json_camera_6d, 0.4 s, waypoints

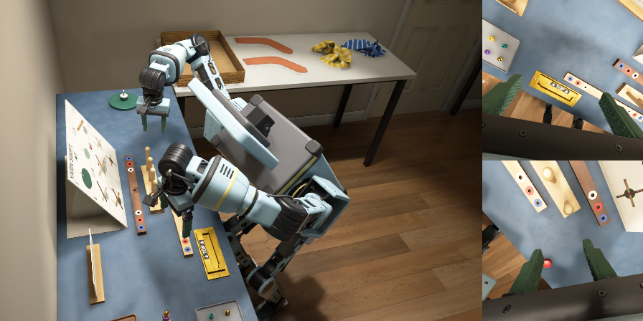R -321 -120 1533, -11 75 66, -99 -9 -7, 56. L -181 159 1135, -11 75 65, -59 -58 56, 110. Base. Camera 1147, 12 -75 -65
{"right": {"position": [-0.321, -0.120, 1.533], "rotation": [-0.005, 0.659, -0.752, -0.994, -0.085, -0.068], "gripper": 0.056}, "left": {"position": [-0.181, 0.159, 1.135], "rotation": [-0.800, 0.321, -0.508, -0.589, -0.581, 0.562], "gripper": 0.110}, "base": [0.000, 0.000, 0.000]}

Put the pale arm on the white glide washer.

{"right": {"position": [-0.320, -0.120, 1.533], "rotation": [-0.005, 0.660, -0.752, -0.994, -0.086, -0.069], "gripper": 0.056}, "left": {"position": [-0.180, 0.159, 1.135], "rotation": [-0.800, 0.320, -0.507, -0.589, -0.582, 0.561], "gripper": 0.110}, "base": [-0.015, 0.024, 0.202]}
